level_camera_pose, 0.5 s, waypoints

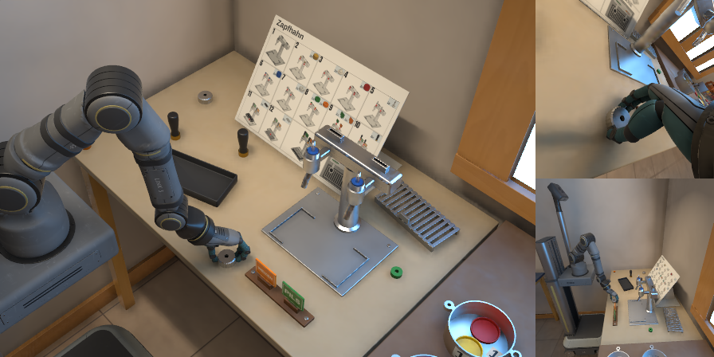R -78 1185 863, 0 100 0, 99 0 13, 38, tips 13 11 105, 20 61 106, 6 62 105. Base. Camera 1198, 1 73 68, 100 -1 0
R481796466500600500599500513038t500500500i500500500m500500500 B500500500

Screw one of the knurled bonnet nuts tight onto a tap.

R480796466500600500599500513021t500506499i499496500m500498500
